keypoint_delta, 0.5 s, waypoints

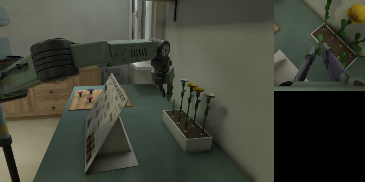R 142 262 772, 26 87 42, 85 0 -53, 18. Base. Camera 465, 1 31 95, 100 -2 0

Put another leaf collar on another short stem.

R553511466504500498496500502 B500500500
